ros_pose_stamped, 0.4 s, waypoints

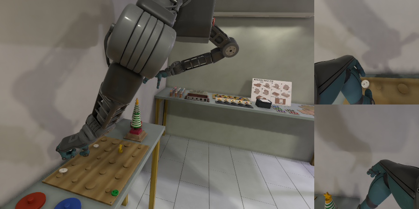R 259 -303 266, 31 52 -79, 95 -20 24, 96, tips 15 -12 123, 21 106 124, 4 106 125, -13 107 122. L 361 336 66, 21 -26 -94, -89 -46 -7, 23, tips 16 -20 107, 16 -73 108, 6 -43 74, -10 -40 66. Base. Camera -83 799 479, 24 -92 -30, -96 -27 7
right_pose: {position: {x: 0.2589, y: -0.3034, z: 0.2656}, orientation: {x: -0.712, y: -0.624, z: -0.305, w: 0.101}}
right_gripper: {position: 0.0960}
right_thumb: {thumb_x: 0.0149, thumb_y: -0.0120, thumb_z: 0.1231}
right_index: {index_x: 0.0211, index_y: 0.1057, index_z: 0.1242}
right_middle: {middle_x: 0.0039, middle_y: 0.1063, middle_z: 0.1253}
right_ring: {ring_x: -0.0125, ring_y: 0.1067, ring_z: 0.1216}
left_pose: {position: {x: 0.3611, y: 0.3365, z: 0.0661}, orientation: {x: 0.838, y: -0.519, z: 0.157, w: 0.056}}
left_gripper: {position: 0.0228}
left_thumb: {thumb_x: 0.0165, thumb_y: -0.0204, thumb_z: 0.1065}
left_index: {index_x: 0.0164, index_y: -0.0730, index_z: 0.1080}
left_middle: {middle_x: 0.0063, middle_y: -0.0433, middle_z: 0.0739}
left_ring: {ring_x: -0.0098, ring_y: -0.0403, ring_z: 0.0659}
base: {forward: 0.0000, left: 0.0000, turn_left: 0.000}

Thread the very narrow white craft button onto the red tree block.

right_pose: {position: {x: 0.2587, y: -0.3036, z: 0.2658}, orientation: {x: -0.712, y: -0.624, z: -0.305, w: 0.101}}
left_pose: {position: {x: 0.3834, y: 0.3829, z: 0.0341}, orientation: {x: 0.845, y: -0.506, z: 0.166, w: 0.055}}
left_gripper: {position: 0.0230}
left_thumb: {thumb_x: 0.0158, thumb_y: -0.0205, thumb_z: 0.1065}
left_index: {index_x: 0.0164, index_y: -0.0731, index_z: 0.1080}
left_middle: {middle_x: 0.0063, middle_y: -0.0433, middle_z: 0.0741}
left_ring: {ring_x: -0.0098, ring_y: -0.0403, ring_z: 0.0660}
base: {forward: 0.0000, left: -0.0001, turn_left: 0.000}
